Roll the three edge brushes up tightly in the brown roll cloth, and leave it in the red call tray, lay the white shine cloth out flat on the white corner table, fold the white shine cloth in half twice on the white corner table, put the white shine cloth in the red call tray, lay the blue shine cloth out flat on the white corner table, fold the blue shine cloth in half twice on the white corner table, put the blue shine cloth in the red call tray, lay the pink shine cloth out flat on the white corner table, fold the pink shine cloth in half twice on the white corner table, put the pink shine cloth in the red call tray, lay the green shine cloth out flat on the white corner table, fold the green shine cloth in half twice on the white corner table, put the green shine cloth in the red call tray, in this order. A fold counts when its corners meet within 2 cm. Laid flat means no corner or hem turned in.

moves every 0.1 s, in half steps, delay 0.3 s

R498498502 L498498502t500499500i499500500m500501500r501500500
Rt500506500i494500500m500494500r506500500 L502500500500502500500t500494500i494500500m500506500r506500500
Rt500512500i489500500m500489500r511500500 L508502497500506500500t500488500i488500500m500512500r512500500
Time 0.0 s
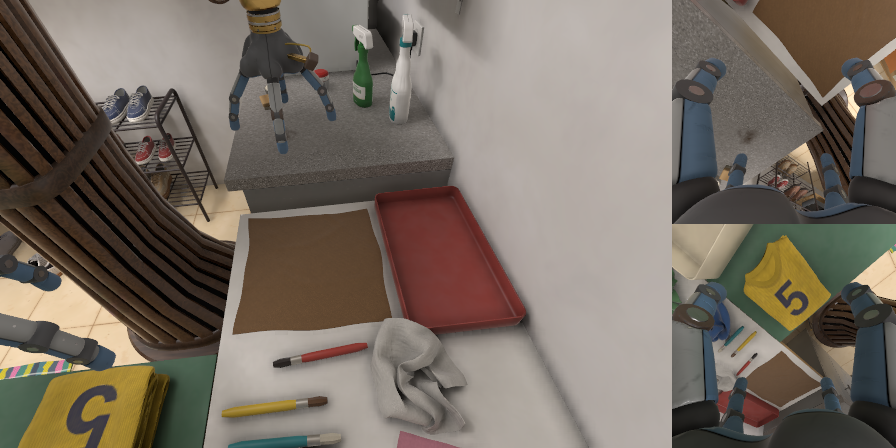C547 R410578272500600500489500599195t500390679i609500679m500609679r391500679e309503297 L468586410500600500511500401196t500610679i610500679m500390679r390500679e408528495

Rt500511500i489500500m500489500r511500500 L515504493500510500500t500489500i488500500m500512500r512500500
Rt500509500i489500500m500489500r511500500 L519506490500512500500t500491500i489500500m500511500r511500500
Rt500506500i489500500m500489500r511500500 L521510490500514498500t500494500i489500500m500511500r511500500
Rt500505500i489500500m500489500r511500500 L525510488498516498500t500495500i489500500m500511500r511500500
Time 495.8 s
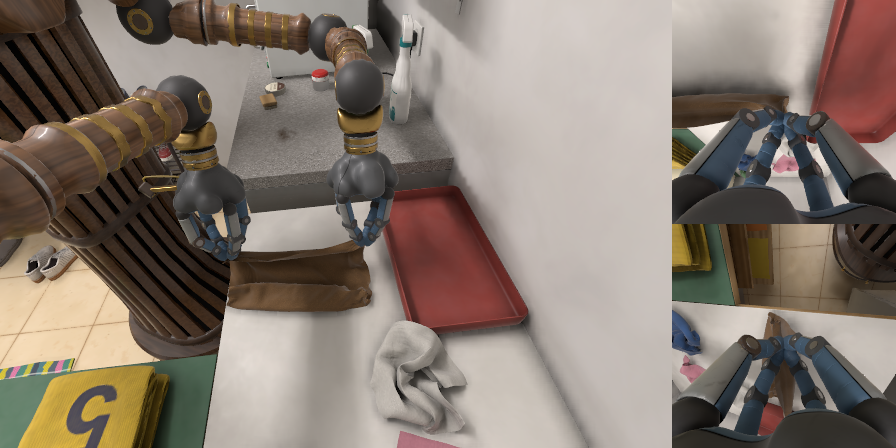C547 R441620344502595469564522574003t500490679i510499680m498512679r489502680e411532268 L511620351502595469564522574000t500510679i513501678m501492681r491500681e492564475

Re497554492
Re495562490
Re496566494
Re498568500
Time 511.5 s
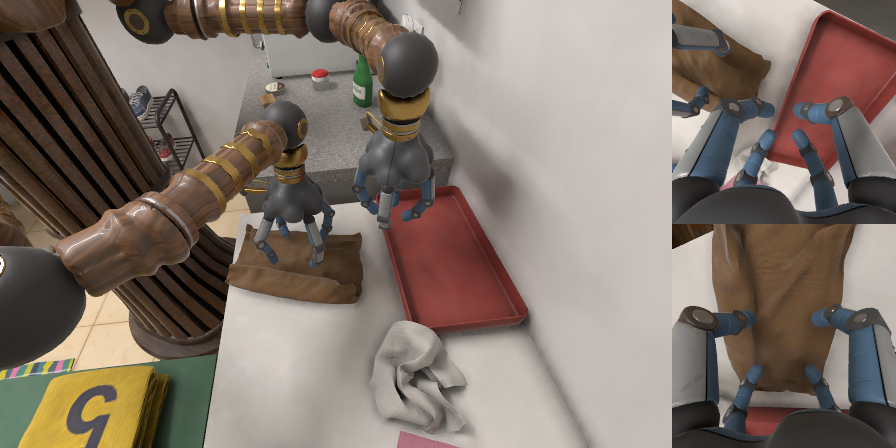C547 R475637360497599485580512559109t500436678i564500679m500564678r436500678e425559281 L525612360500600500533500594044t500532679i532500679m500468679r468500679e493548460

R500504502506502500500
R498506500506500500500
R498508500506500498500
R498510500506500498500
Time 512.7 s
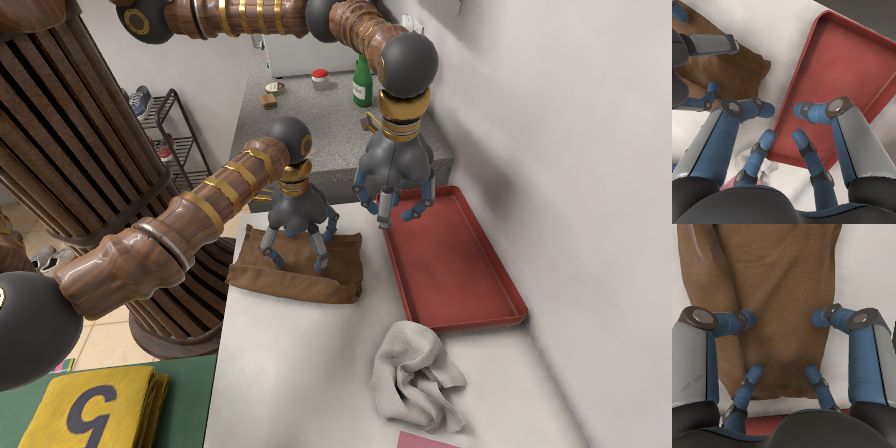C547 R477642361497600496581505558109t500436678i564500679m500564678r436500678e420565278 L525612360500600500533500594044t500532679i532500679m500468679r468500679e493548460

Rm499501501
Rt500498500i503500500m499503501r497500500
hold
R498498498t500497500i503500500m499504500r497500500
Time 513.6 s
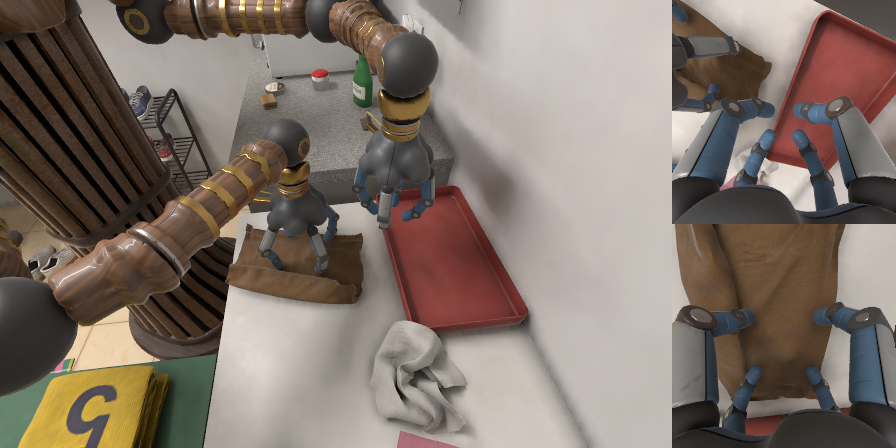C547 R476642360498600496581504558116t500432678i568500679m500568679r433500678e419565277 L525612360500600500533500594044t500532679i532500679m500468679r468500679e493548460

R498502498
R498502498t500496500i504500500m500507500r496500500
R498500498
R498500498498500502500t500496500i505500500m499507500r495500500
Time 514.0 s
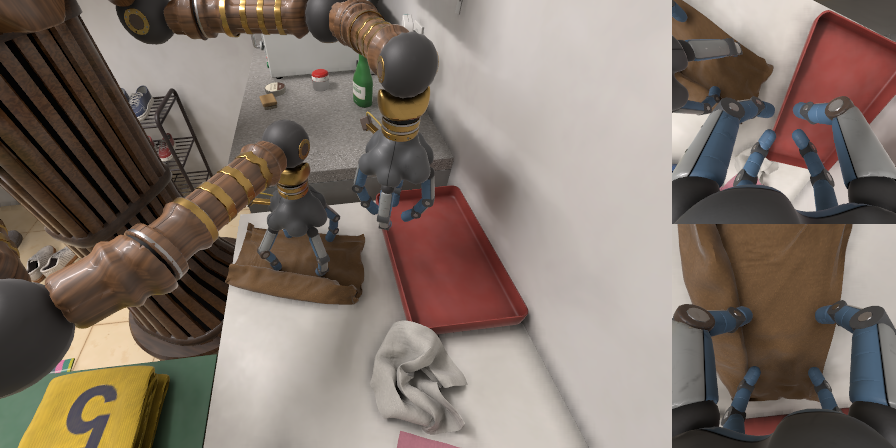C547 R476642359498600496581504558127t500428678i571500679m500574679r429500678e419565277 L525612360500600500533500594044t500532679i532500679m500468679r468500679e493548460

R498502498i503500500r497500500
R498502498t500496500i505500500m499506500r495500500
R498502496t500498500i502500500m499504501r497500500
Rt500496500i505500500m499506501r495500500
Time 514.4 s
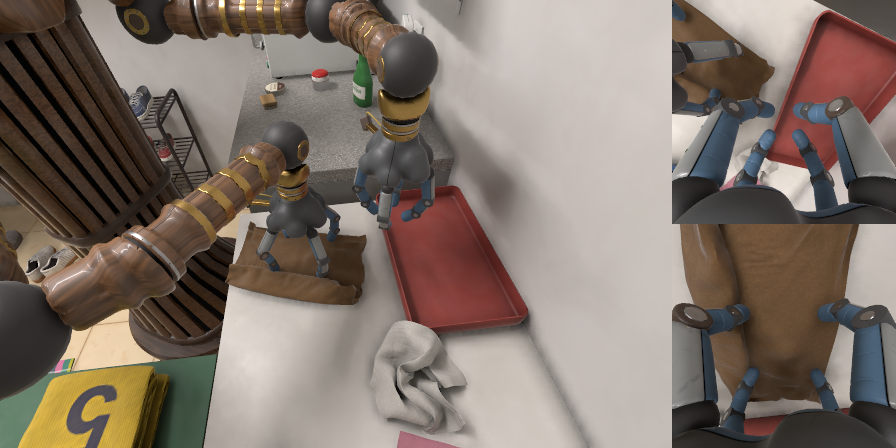C547 R476642359498600496581504558136t500424678i576500679m500580678r425500678e418565276 L525612360500600500533500594044t500532679i532500679m500468679r468500679e493548460

R498502498i502500500m499504501r498500500
R498502498t500495500i505500500m499506500r495500500
R498502496t500498500i502500500m500503500r498500500
Rt500495500i505500500m500506500r495500500
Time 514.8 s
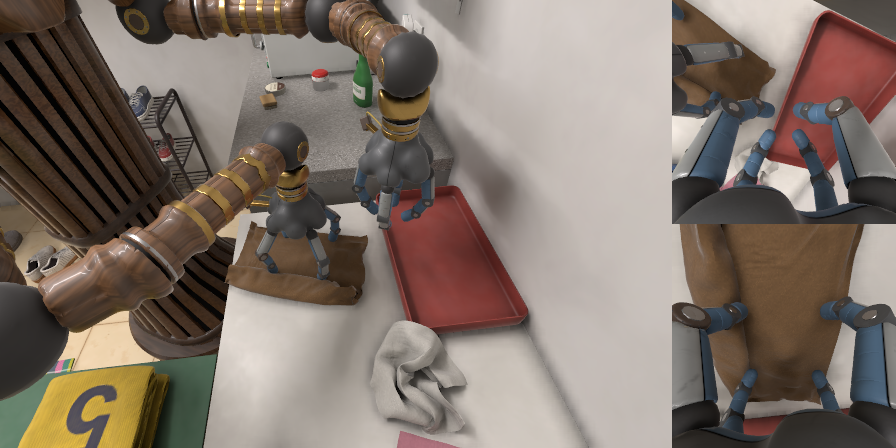C547 R476642358499600496581503558144t500421678i580500679m500584679r420500678e418565276 L525612360500600500533500594044t500532679i532500679m500468679r468500679e493548460

R498500498t500497500i502500500m500503500r498500500
R498500496t500493500i505500500m499506500r495500500
R498502496t500496500i502500500m499503500r497500500
Rt500492500i505500500m499506500r493500500
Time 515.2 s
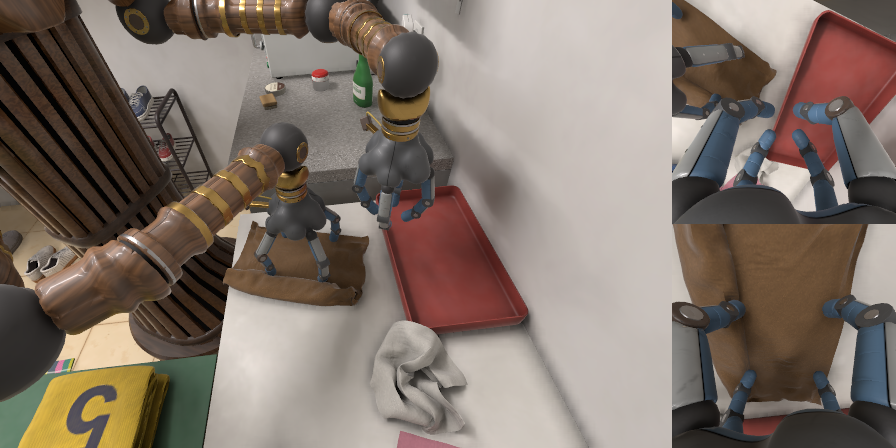C547 R476642357499600496581503558151t500417678i583500679m500587679r417500679e417565275 L525612360500600500533500594044t500532679i532500679m500468679r468500679e493548460

R498502498r494500500
Rt500494500r494500500
Rr496500500
R498502500t500498500m499501500r499500500
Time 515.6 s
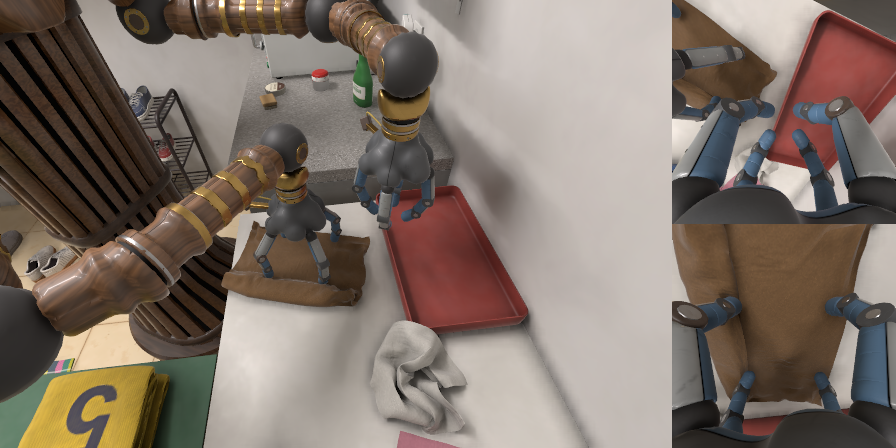C547 R476642357499600496581504558161t500410679i587500679m500591679r413500679e417565275 L525612360500600500533500594044t500532679i532500679m500468679r468500679e493548460

Rt500499500r501500500
Rt500500499m499500500
Rt500504501i496500501m500497501r504500501
Rt500508501i490500501m500491501r509500501
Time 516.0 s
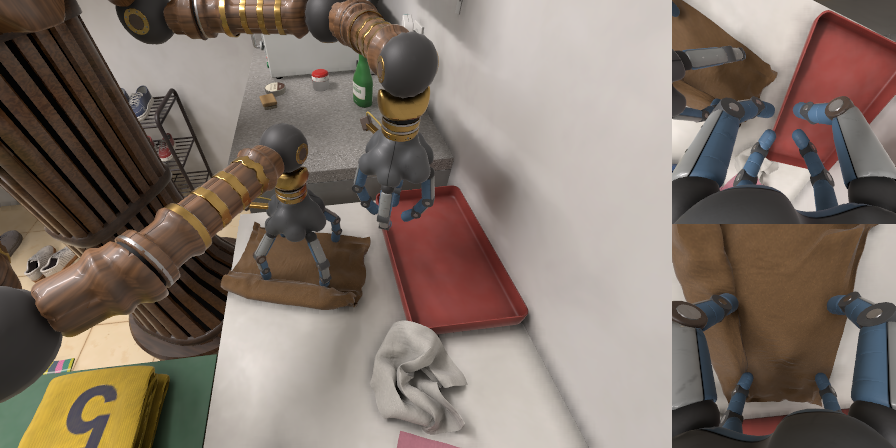C547 R476642356498600496581504558166t500407679i589500679m500593679r409500679e417565275 L525612360500600500533500594044t500532679i532500679m500468679r468500679e493548460

Rt500510501i488500501m500488501r511500501
hold
Rr504500500
Ri499500499m500496500
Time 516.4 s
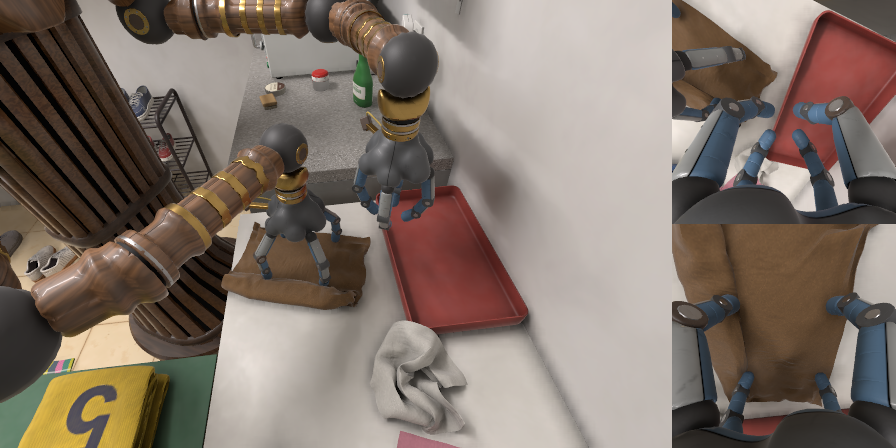C547 R476642356499600496581503558157t500413680i583500680m500590679r415500680e417565275 L525612360500600500533500594044t500532679i532500679m500468679r468500679e493548460

Rt500501499r499500499
Rt500502499r500500499
Rt500502500i499500500m500497500
R496500502i499500500
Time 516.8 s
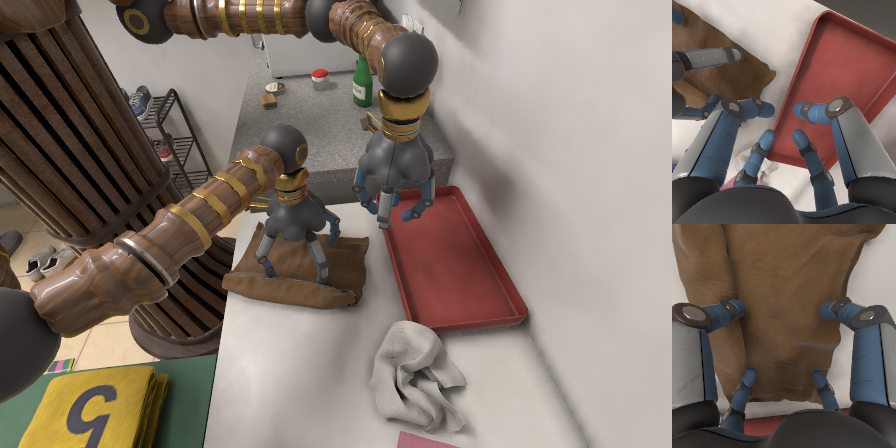C547 R476642356499600496581503558146t500418680i577500679m500583679r421500680e417565275 L525612360500600500533500594044t500532679i532500679m500468679r468500679e493548460

R496496502t500498500i503500500m500500501r497500500
R498488502t500492500i510500500m500506500r491500500
R498482502t500488500i514500500m500510500r488500500
R498480504i512500500r490500500
R498480504
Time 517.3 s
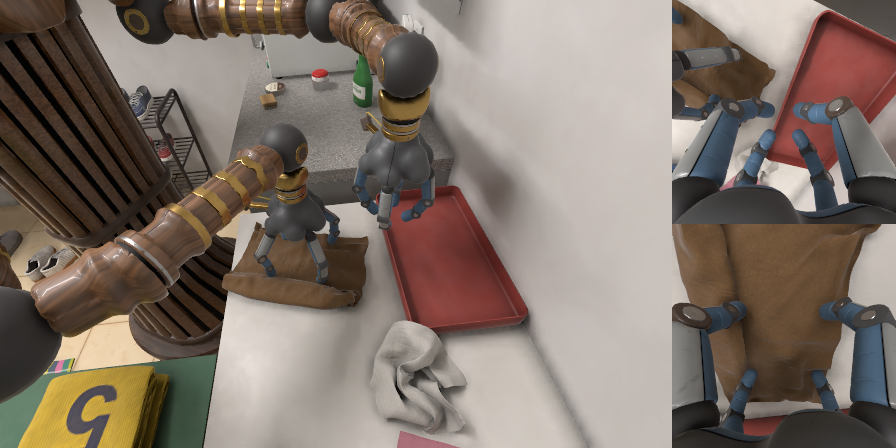C547 R476641356498600496581504558147t500417679i580500679m500584679r418500679e417565275 L525612360500600500533500594044t500532679i532500679m500468679r468500679e493548460

R498482502
R498488496
R497492488
R496492478498500500500
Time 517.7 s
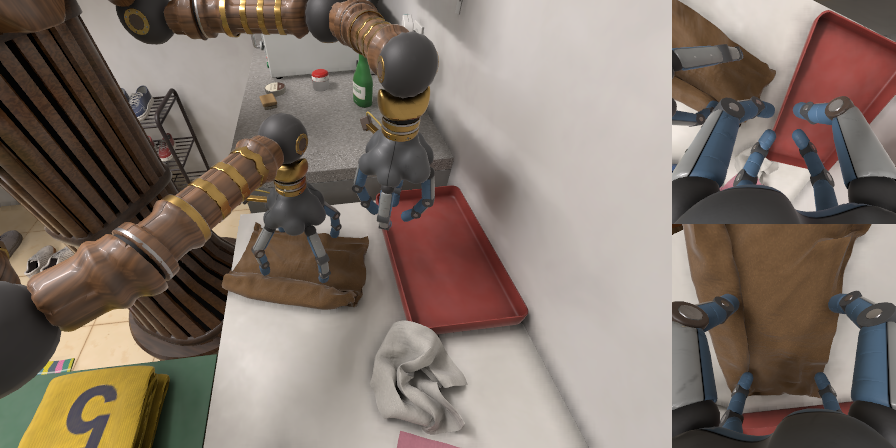C547 R476637357498600495581504558164t500408679i592500679m500592679r408500679e418563275 L525612360500600500533500594044t500532679i532500679m500468679r468500679e493548460

R496492470
R495492460496500500500e485488485
R494494452494500502500e480484480
R494494450e478490482
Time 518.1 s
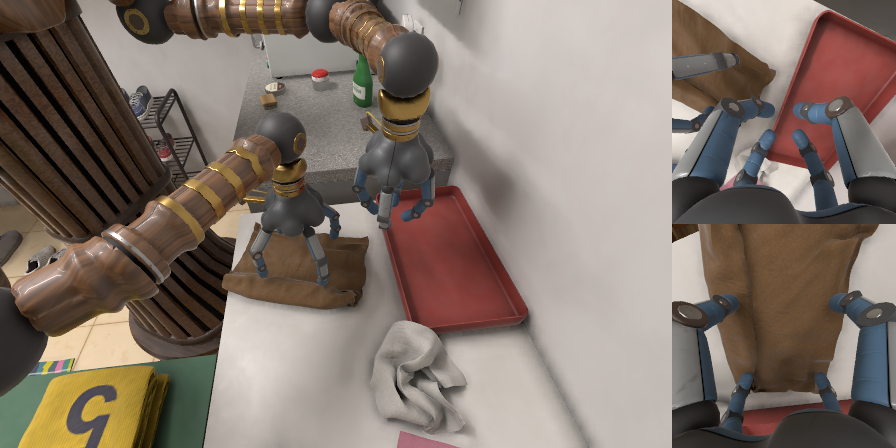C547 R475636352498600495581505558164t500408679i592500679m500592679r408500679e415562272 L525612360500600500533500594044t500532679i532500679m500468679r468500679e493548460

R494494446496502500500e474488478
R492494444494502500500e476490482
R492494444494500502500e476492482
R494494448494500500500e479488484
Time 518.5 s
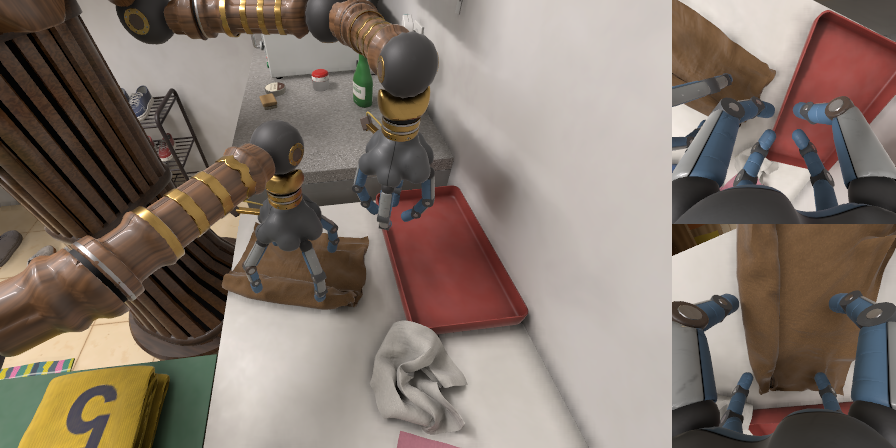C547 R475635341497600492581507558164t500408679i592500679m500592679r408500679e409558267 L525612360500600500533500594044t500532679i532500679m500468679r468500679e493548460

R494496452494502500500
R495496458
R495496462496500500500
R496496472
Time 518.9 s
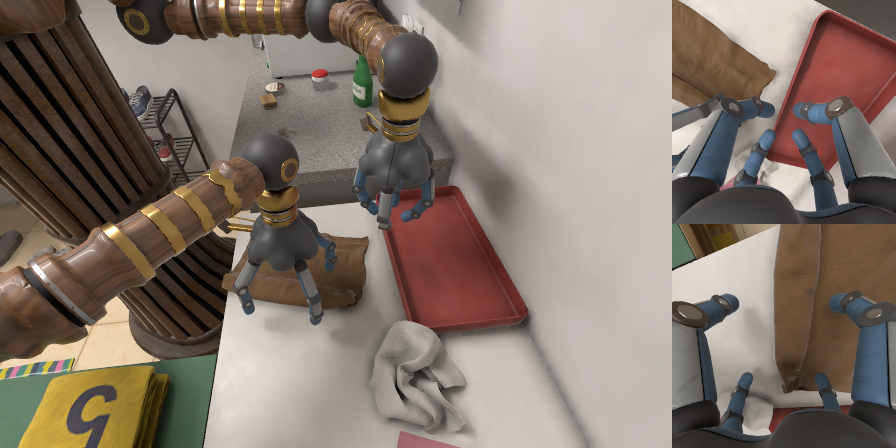C547 R473634329496599488581510557164t500408679i592500679m500592679r408500679e404556263 L525612360500600500533500594044t500532679i532500679m500468679r468500679e493548460

R497498482
R497500492
R498502498
R498506500
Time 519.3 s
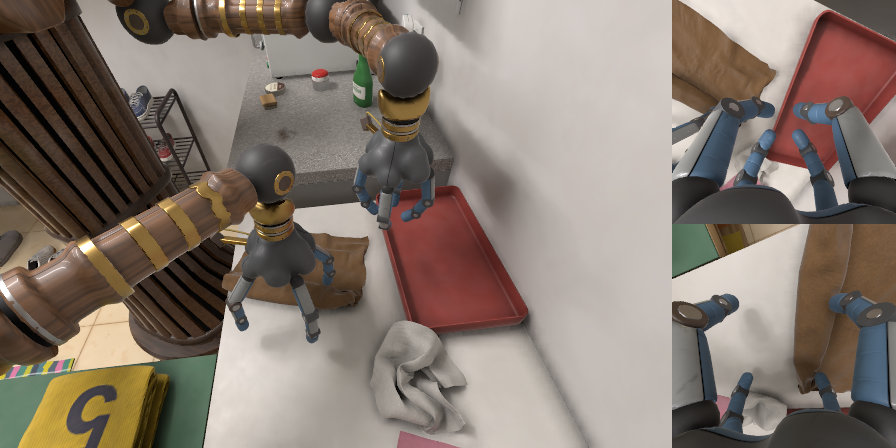C547 R473633322496599486581511557164t500408679i592500679m500592679r408500679e400555260 L525612360500600500533500594044t500532679i532500679m500468679r468500679e493548460

R498510500
R498510500
R498508500
R498506498
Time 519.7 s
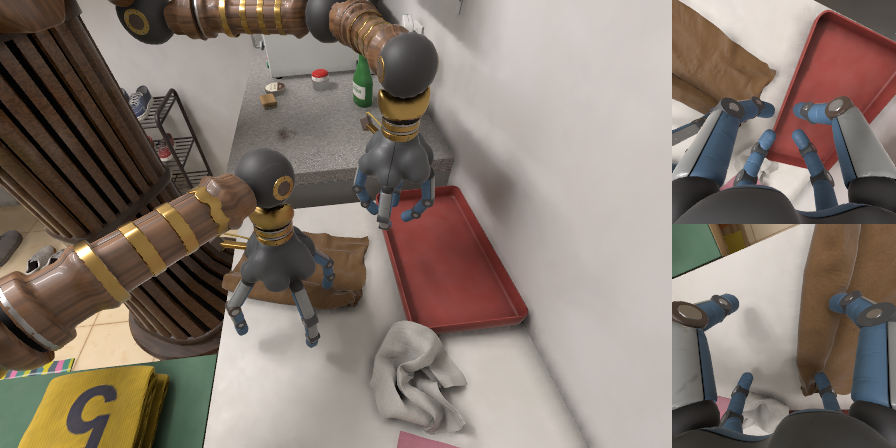C547 R472635321496599486581511557164t500408679i592500679m500592679r408500679e399556260 L525612360500600500533500594044t500532679i532500679m500468679r468500679e493548460

R498504498
R498502498
R498500496
R497500492
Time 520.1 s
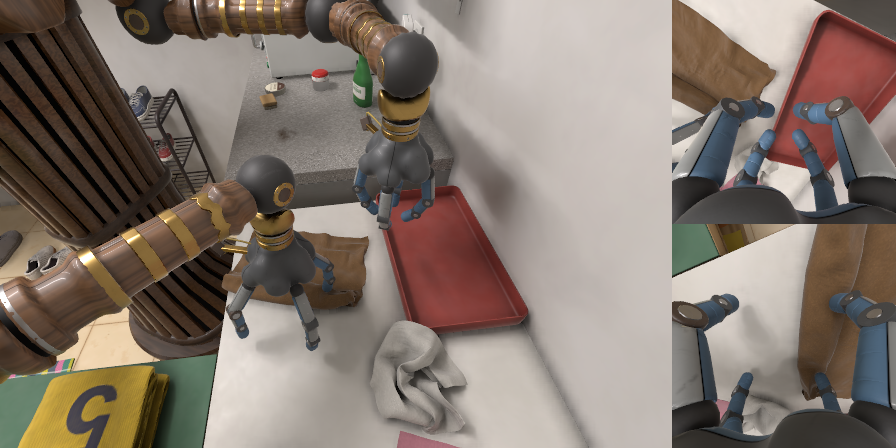C547 R472637320496599486581511557165t500408679i592500679m500592679r408500679e398557260 L525612360500600500533500594044t500532679i532500679m500468679r468500679e493548460

R497500492498500500500
R495500490
R495500490e500496500
R495500488498500500500e498494498
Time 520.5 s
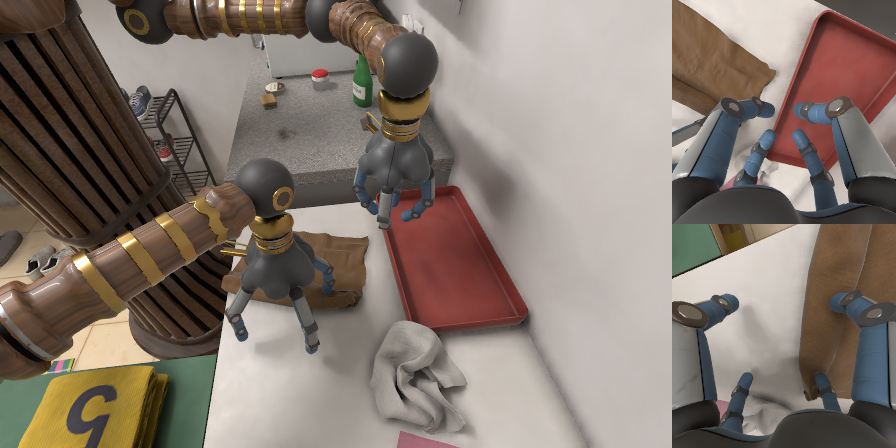C547 R472637319495599487582511557165t500408679i593500679m500592679r408500679e397557259 L525612360500600500533500594044t500532679i532500679m500468679r468500679e493548460

R495500486i499500500
R497500486
R497498486
R495498486
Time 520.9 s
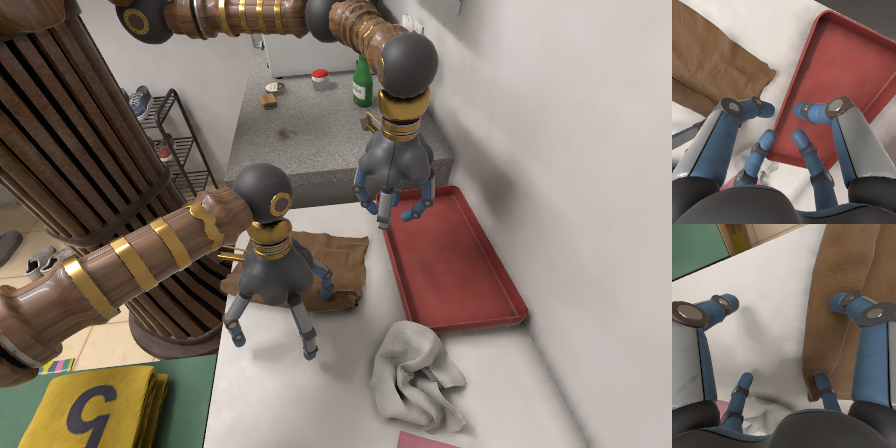C547 R471637316495599486582512557165t500408679i593500679m500592679r408500679e396556258 L525612360500600500533500594044t500532679i532500679m500468679r468500679e493548460

R495498486
R497500486
R497500486
R495500486
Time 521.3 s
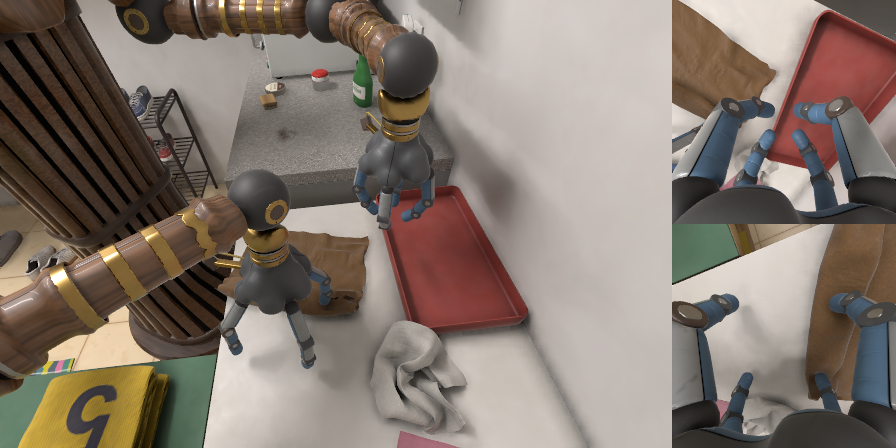C547 R471637312495599486581512557165t500408679i592500679m500592679r408500679e393556257 L525612360500600500533500594044t500532679i532500679m500468679r468500679e493548460

R495500486
R497498490
R497498492
R497498492
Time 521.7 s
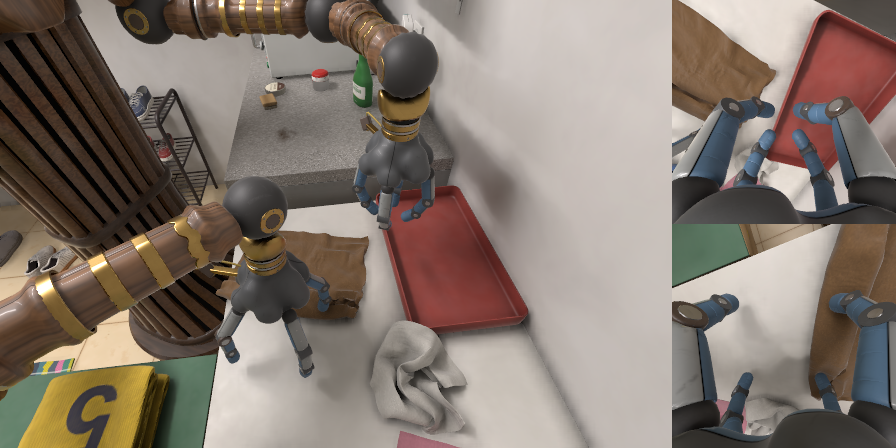C547 R470637308495599486582512557165t500408679i592500679m500592679r408500679e391556256 L525612360500600500533500594044t500532679i532500679m500468679r468500679e493548460

R497498492
R498500494
R498500496
hold
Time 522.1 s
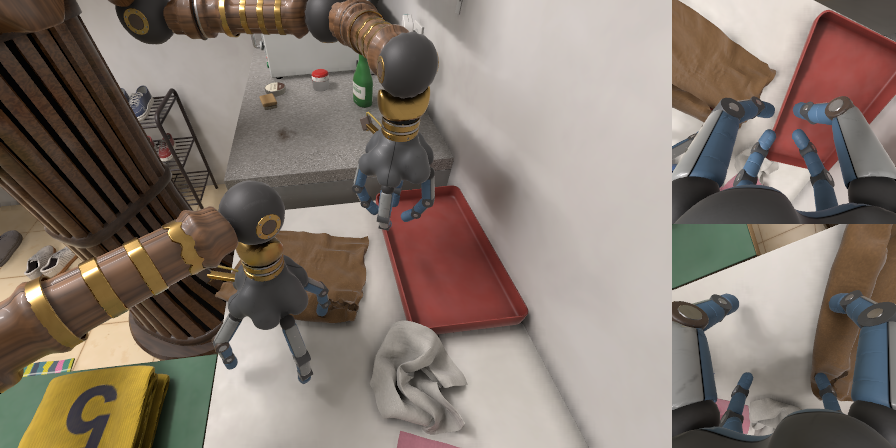C547 R470637306496599486581512557165t500408679i592500679m500593679r408500679e389556255 L525612360500600500533500594044t500532679i532500679m500468679r468500679e493548460

hold
hold
Rm500499500
R498500500i500501500 Lt500505500i505500500m500495500r495500500
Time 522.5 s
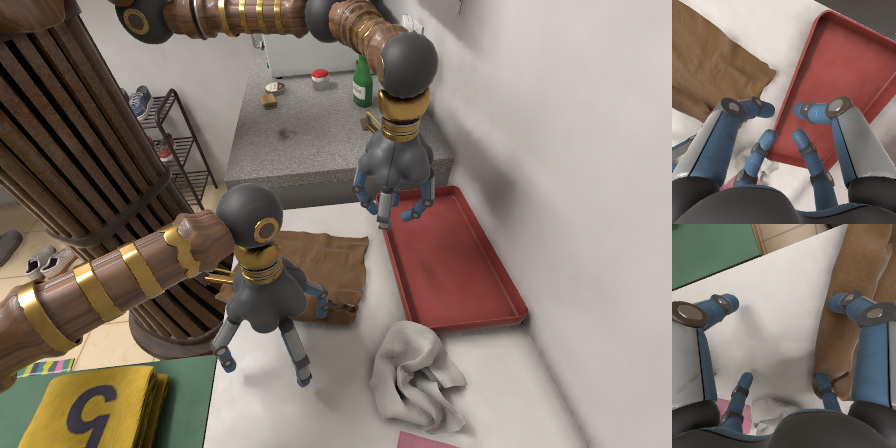C547 R470637306496599486582511557165t500408679i592500679m500593679r408500679e388556255 L525612360500600500533500594044t500532679i532500679m500468679r468500679e493548460

R498500498 L494500502500502500500t500511500i511500500m500489500r489500500
R498500496 L490500501500504500500t500515500i516500500m500484500r484500500
R498500496e508494503 L488502501500506500500t500517500i518500500m500482500r482500500
R498502494 L486502501500506500500t500517499i519500500m500482500r482500499
R497502492 L484502503500508500500t500518499i519500500m500481500r482500499
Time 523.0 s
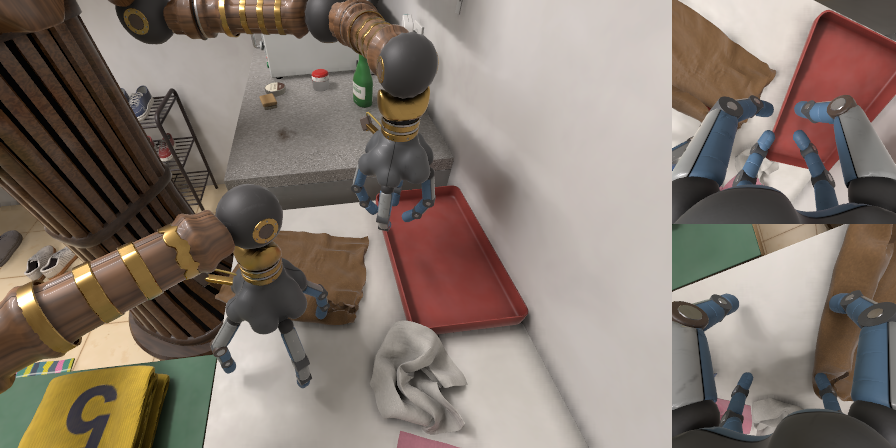C547 R470637305496599487581511557165t500408679i592500679m500592679r408500679e388556254 L524612360500600500534500594058t500539679i538500679m500462679r462500679e493548460

R495502492498502500500 L484502501500508500500t500518500i519500500m500481500r481500500
R495502492 L484504501500508500500t500518500i518500500m500481500r481500500
R497502492 L482504501500510500500t500517500i518500500m500481500r481500500
R497502492 L482504501500510500500t500515500i516500500m500484500r484500500
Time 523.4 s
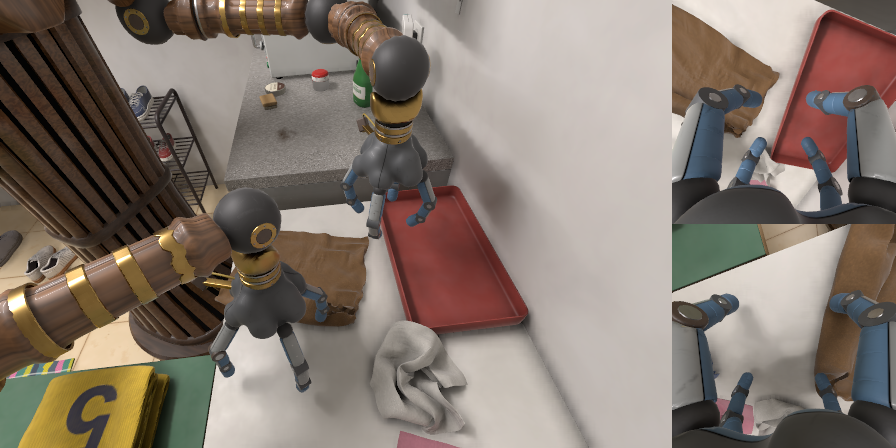C547 R469637303496599487582511557165t500408679i593500679m500593679r408500679e386555254 L522613360500600500539500592102t500561678i560500679m500440679r440500679e493549460

R496500494 L480504502500510500500t500509500
R496500494i499500501 L478504502500512500500
R498498496498500500500 L478504502500512500500
R498496496500500500500m501498501 L480504500500512500500e500498496
